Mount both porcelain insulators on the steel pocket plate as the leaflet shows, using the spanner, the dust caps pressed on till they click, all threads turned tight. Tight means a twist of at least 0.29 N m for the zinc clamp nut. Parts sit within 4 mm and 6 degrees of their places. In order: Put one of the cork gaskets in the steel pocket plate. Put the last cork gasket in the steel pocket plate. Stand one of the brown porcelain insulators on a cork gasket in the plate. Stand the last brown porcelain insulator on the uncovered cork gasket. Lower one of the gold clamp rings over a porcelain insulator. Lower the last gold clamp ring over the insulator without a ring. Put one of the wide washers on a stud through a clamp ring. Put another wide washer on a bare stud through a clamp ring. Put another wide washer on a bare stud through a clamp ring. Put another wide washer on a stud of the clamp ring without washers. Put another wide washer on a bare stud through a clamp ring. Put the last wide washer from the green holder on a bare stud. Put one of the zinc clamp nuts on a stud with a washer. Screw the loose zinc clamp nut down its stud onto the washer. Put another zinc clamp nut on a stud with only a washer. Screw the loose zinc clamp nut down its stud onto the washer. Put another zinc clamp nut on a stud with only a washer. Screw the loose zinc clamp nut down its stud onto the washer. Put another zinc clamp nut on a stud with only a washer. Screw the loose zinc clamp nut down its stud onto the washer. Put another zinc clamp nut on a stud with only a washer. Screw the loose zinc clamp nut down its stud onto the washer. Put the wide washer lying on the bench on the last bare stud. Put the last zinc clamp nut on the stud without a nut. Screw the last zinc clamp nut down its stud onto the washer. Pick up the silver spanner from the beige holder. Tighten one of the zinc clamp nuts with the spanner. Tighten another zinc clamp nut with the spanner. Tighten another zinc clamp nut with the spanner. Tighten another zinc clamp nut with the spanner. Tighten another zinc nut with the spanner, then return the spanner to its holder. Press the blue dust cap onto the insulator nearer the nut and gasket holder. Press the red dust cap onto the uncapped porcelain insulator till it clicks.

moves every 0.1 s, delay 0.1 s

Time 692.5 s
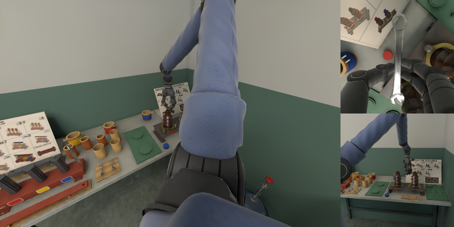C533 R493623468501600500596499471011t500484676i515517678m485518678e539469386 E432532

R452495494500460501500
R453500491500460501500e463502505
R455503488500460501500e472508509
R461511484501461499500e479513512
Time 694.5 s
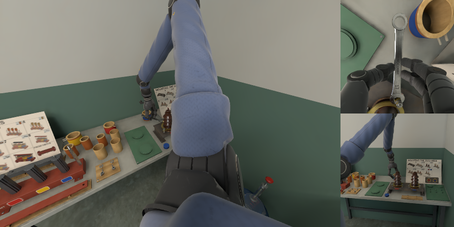C533 R461641451506599509543489590011t500484676i515517678m485518678e514474391 E432532

R504498498
R504498498
R504497498
R505497498
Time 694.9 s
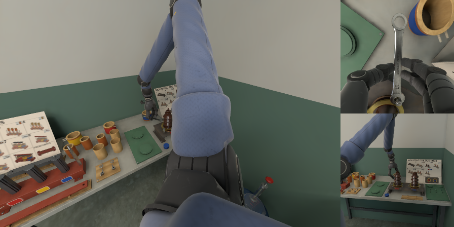C533 R463641451506599509543489590011t500484676i515517678m485518678e515473391 E432532

R506498498
R506498498
R505498498
R505498498
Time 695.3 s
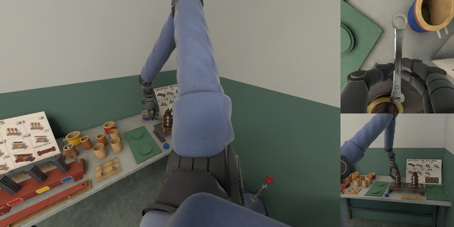C533 R465641451506599509543490590011t500484676i515517678m485518678e517473391 E432532

hold
hold
hold
R501497499500501500500
R502497501500503500500
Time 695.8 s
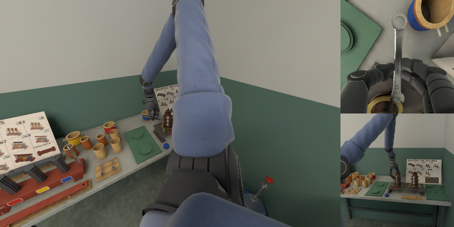C533 R466641451506599508544490589011t500484676i515517678m485518678e518473390 E432532

R502498503500505500500
R502498503500506500500
R502498503500506500500
R503497503500505500500
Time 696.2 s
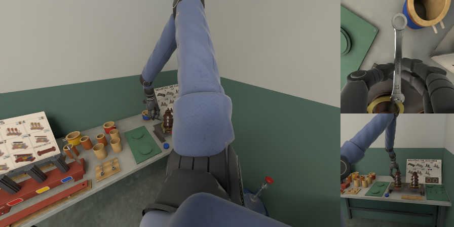C533 R467641453507599508551490585011t500484676i515517678m485518678e518474391 E432532

R503497503500505500500
R503497503500506500500
R503498503500506500500
R503498503500505500500
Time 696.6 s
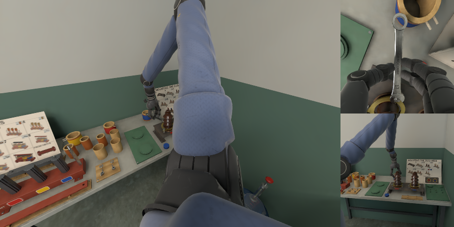C533 R468641455507600507558490581011t500484676i515517678m485518678e519475392 E432532

R503498503500505500500
R503498502500506500500
R503497502500506500500
R503497503500505500500
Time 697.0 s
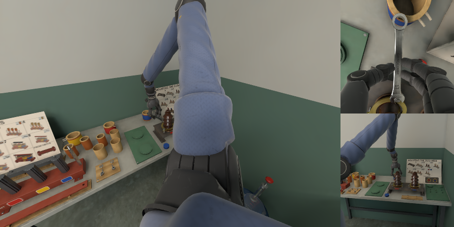C533 R469641456508600506565491576011t500484676i515517678m485518678e521477393 E432532

R503498503500505500500
R503498502500505501500
R503497502500506501500
R504497503500506500500
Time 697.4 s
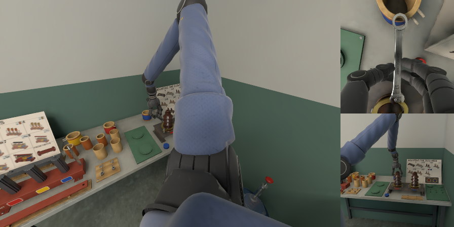C533 R470641458507600505572492569011t500484676i515517678m485518678e523478394 E432532

R504498503500505500500
R504498502500505500500
R504497502500506500500
R504498502500505500500
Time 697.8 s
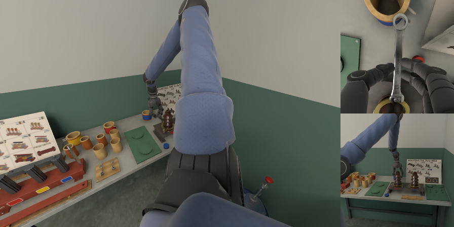C533 R472641460508600504577492563011t500484676i515517678m485518678e524479395 E432532

R504498502500505500500
R504497502499505500500
R504497502500506500500
R504498502500506500500
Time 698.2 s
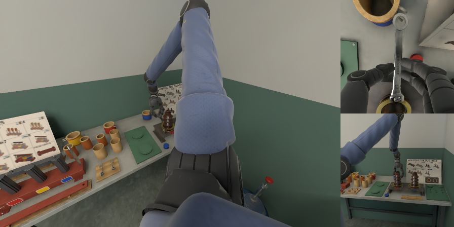C533 R473641461508600502582492557011t500484676i515517678m485518678e526480396 E432532

R504498502500505500500
R504498502500505501500
R504498501500505501500
R505497501500505500500
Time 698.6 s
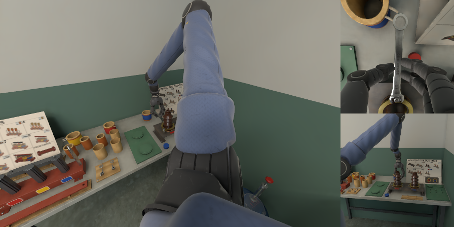C533 R475641462507600501587493549011t500484676i515517678m485518678e528482396 E432532

R504497501500505500500
R504497501500506500500
R505498501500506500500
R505498501500505500500
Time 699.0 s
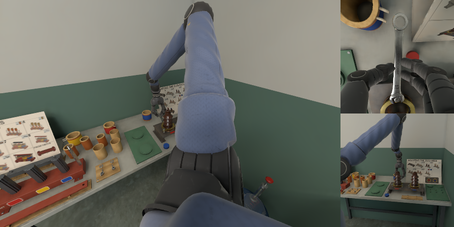C533 R476641463507600501591493542011t500484676i515517678m485518678e530483397 E432532

R505497501500505500500
R505497501500505500500t500526487i500477489m500479491
R504498501500505500500
R504498501500505500500
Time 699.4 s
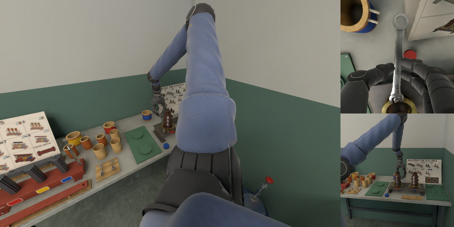C533 R478641464507600500594494534011t500484676i515517678m485518678e532484398 E432532

R504498500500504500500
R503497500500503500500
hold
hold
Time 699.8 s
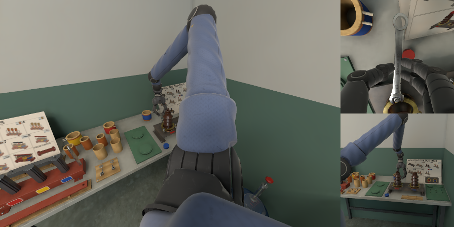C533 R479641465507600500595494529011t500484676i515517678m485518678e533484398 E432532

R498498499501498498500
R495498500502496496500
R492498505
R491494510
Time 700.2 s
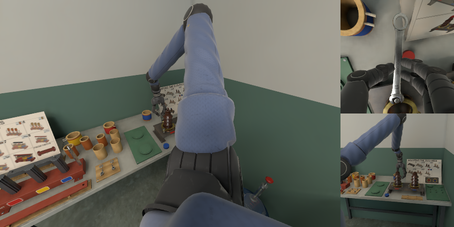C533 R477641467510599501594490532011t500484676i515517678m485518678e528484398 E432532

R494473509500500502500
R497450504500500504500
R501436499500499506500
R505435497499502506500
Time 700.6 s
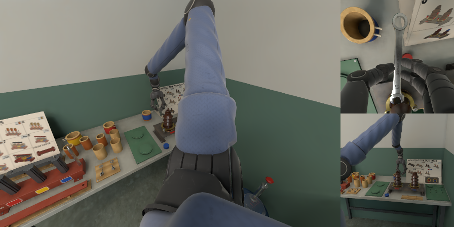C533 R476619469503600501594496533011t500484676i515517678m485518678e533475391 E432532

R513450498499514504500
R520469499499527503500
R524484499499536502500
R527493498499542500500
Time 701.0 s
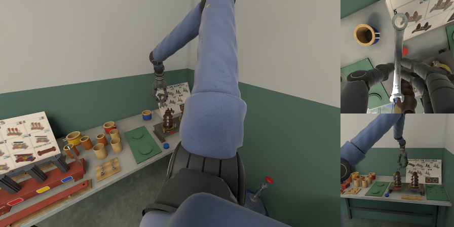C533 R483608469499600500600501497011t500484676i515517678m485518678e547472386 E432532

R527499497499544499500
R527506496500542499500
R528520496501532497500
R528534497501520495500
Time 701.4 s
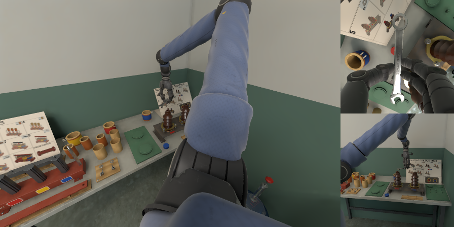C533 R495612468501600501581500441011t500484676i515517678m485518678e560480388 E432532

R523548498501509493500
R519553498502502493500
R514544497502500495500
R509527497501500497500
